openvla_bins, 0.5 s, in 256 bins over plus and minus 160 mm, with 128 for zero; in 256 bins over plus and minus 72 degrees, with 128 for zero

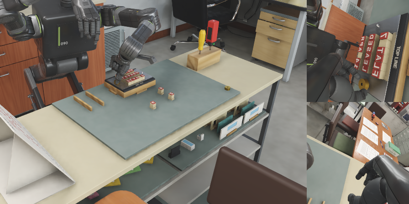R -217 -227 1257, -5 85 52, 54 46 -70, 21, tips 15 22 124, 15 72 126, 6 43 74, -10 40 66, -22 39 60. L -155 -101 1536, -38 80 45, 10 52 -85, 13, tips 16 -28 125, 15 -67 125, 7 -45 62, -10 -43 56, -22 -42 51. Base. Camera 793, 4 -85 -52

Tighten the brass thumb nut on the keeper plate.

128 128 128 128 128 128 58 128 128 128 128 128 128 128 128 128 128 128 128 128 128 128 128 122 125 132 52 81 48 128 129 128 128 127 128 128 129 135 128 130 133 129 130 133 128 128 128
